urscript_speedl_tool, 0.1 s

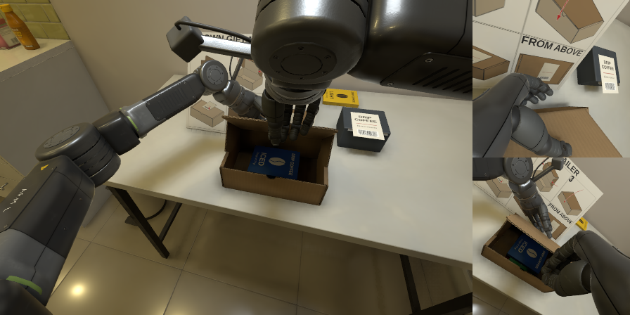R 53 234 275, -1 100 1, 23 0 97, 0, tips 15 41 124, 21 51 126, 4 50 125, -13 51 122, -27 53 110. L 107 363 469, 75 40 -53, -25 -58 -78, 82, tips 15 1 125, 21 -95 126, 4 -95 125, -13 -96 122, -28 -97 106. Base. Head 16 36. Camera 476, -3 72 70, 100 5 0

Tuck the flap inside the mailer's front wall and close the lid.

speedl(in_tool([0.000, 0.000, 0.000, 0.00, 0.00, 0.00]), a=5) # right
rq_move(255) # right
set_thumb([0.000, 0.000, 0.000]) # right
set_index([0.000, 0.000, 0.000]) # right
set_middle([0.000, 0.000, 0.000]) # right
set_ring([0.000, 0.000, 0.000]) # right
set_little([0.000, 0.000, 0.000]) # right
speedl(in_tool([0.000, 0.000, 0.000, 0.00, 0.00, 0.00]), a=5) # left
rq_move(39) # left
set_thumb([0.000, 0.000, 0.000]) # left
set_index([0.000, 0.000, 0.000]) # left
set_middle([0.000, 0.000, 0.000]) # left
set_ring([0.000, 0.000, 0.000]) # left
set_little([0.000, 0.000, 0.000]) # left
set_base([0.000, 0.000, 0.00])
set_head([0.00, 0.00])
